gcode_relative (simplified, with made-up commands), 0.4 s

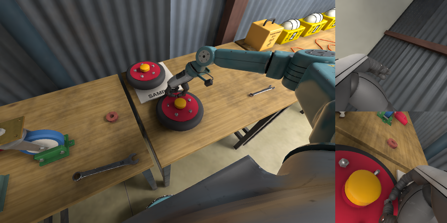R 514 -253 54, 0 -1 -100, 41 91 -1, 2, tips 19 35 106, 19 60 108, 6 43 72. L 434 438 631, 100 -9 2, -8 -96 -26, 96, tips 15 12 123, 21 -106 124, 4 -106 125. Base. Head -25 54. Camera 134 -31 534, 53 -25 -81, -42 -91 0

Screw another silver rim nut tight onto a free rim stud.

T1 G91 G1 X-1.2 Y2.3 Z0.1 A0.0 B0.1 C44.6 S5.1
T1 M100 (thumb) 0.0 -1.3 -0.1
T1 M100 (index) -0.9 1.0 0.0
